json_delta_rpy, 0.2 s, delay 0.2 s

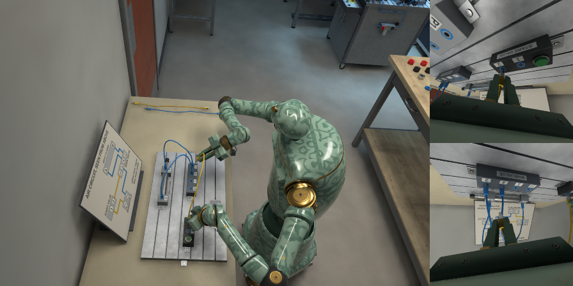R 504 -40 159, 81 26 -52, -40 91 -15, 11. L 528 234 92, 45 -37 -82, 64 77 0, 11. Base. Camera 512 920 1324, -5 -67 -74, -100 -2 8

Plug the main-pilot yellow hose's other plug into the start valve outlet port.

{"right": {"grip": 0.00}, "left": {"position": {"x": 0.0, "y": 0.0, "z": -1.8}, "grip": 0.00}}
